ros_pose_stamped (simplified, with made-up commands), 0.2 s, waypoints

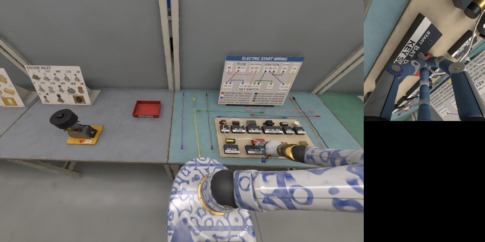R 309 -327 75, 51 7 -86, 85 13 51, 8, tips 0 -8 146, 12 7 147, -12 7 146. Base. Head 0 55. Camera 12 151 770, 57 0 -82, 0 -100 0
pose: {position: {x: 0.3093, y: -0.3271, z: 0.0753}, orientation: {x: 0.630, y: 0.730, z: 0.198, w: 0.177}}
gripper: {position: 0.0080}
thumb: {thumb_x: 0.0000, thumb_y: -0.0077, thumb_z: 0.1464}
index: {index_x: 0.0124, index_y: 0.0070, index_z: 0.1466}
middle: {middle_x: -0.0121, middle_y: 0.0071, middle_z: 0.1462}
base: {forward: 0.0000, left: 0.0000, turn_left: 0.000}
head: {pan: 0.000, tilt: 0.960}

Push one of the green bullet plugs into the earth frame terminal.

pose: {position: {x: 0.3088, y: -0.3271, z: 0.0767}, orientation: {x: 0.632, y: 0.727, z: 0.202, w: 0.177}}
gripper: {position: 0.0070}
thumb: {thumb_x: 0.0000, thumb_y: -0.0073, thumb_z: 0.1459}
index: {index_x: 0.0121, index_y: 0.0065, index_z: 0.1467}
middle: {middle_x: -0.0120, middle_y: 0.0069, middle_z: 0.1463}
base: {forward: 0.0003, left: 0.0005, turn_left: 0.000}
